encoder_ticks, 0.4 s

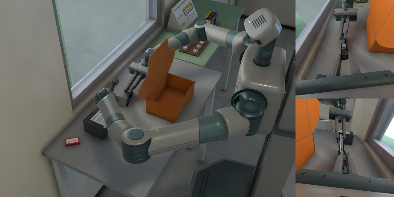R joints 68 47 -86 95 -29 28 -86, 661 -64 49, 21 94 -27, 98 -21 2, 13. L joints 91 40 -99 94 122 -47 131, 655 63 76, 4 -70 -71, -100 -5 0, 26. Torso joints 575. Base. Camera 146 1255 1236, 22 -72 -66, -95 -30 0
2822,2586,1068,3127,1723,2371,1070,13,3085,2507,920,3117,3438,1516,3541,26,575,0,0,2048

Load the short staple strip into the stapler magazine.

2841,2591,1056,3140,1720,2361,1095,10,3086,2506,918,3117,3435,1516,3543,21,575,0,0,2048
